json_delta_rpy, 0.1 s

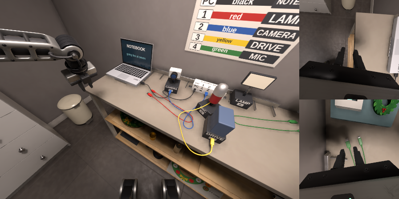R 374 -678 67, -2 -12 -99, -99 16 0, 26. L 509 310 111, 23 26 -94, 75 -67 0, 26. Base. Head 0 46. Camera 121 0 422, 70 0 -72, 0 -100 0

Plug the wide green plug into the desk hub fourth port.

{"right": {"position": {"x": 0.5, "y": -0.5, "z": -5.6}, "rotation": {"roll": 0.0, "pitch": 0.0, "yaw": 0.7}}}
